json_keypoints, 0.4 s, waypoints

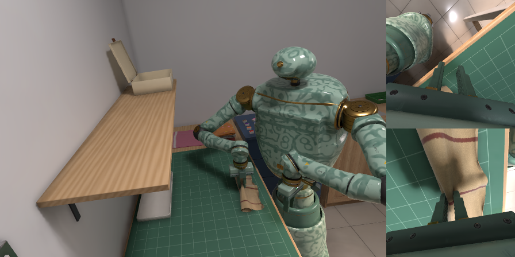R 286 -143 821, 0 0 -100, -73 68 0, 13. L 323 116 871, 6 -1 -100, 100 -6 6, 26. Base. Camera 1013 433 1606, -57 -70 -43, -72 68 -13
{"right": {"points": [286.0, -143.0, 941.3, 297.9, -154.1, 821.2, 273.3, -131.4, 821.4]}, "left": {"points": [315.3, 117.3, 991.0, 345.8, 114.8, 872.8, 300.1, 117.5, 869.8]}, "base": [0.0, 0.0, 0.000]}

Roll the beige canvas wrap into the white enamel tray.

{"right": {"points": [291.5, -147.7, 978.2, 302.4, -157.9, 858.2, 279.7, -137.0, 858.3]}, "left": {"points": [315.0, 117.3, 991.1, 345.6, 114.8, 872.8, 299.9, 117.6, 869.9]}, "base": [0.1, -0.1, 0.000]}
